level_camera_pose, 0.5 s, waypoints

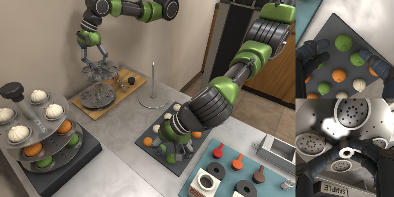R -223 404 622, 15 96 -24, 97 -10 22, 12, tips 0 -15 144, 12 15 146, -12 15 146. L 63 514 275, 0 100 0, -100 0 8, 47, tips 0 32 145, 12 -32 146, -12 -32 146. Base. Camera 575, -2 70 72, 100 3 0
R444601405515596476597490522012t500500500i500500500m500500500 L516629319500600500400500508047t500500500i500500500m500500500 B500500500

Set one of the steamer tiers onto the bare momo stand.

R453593405515596475597491522000t500518492i500485494m500485494
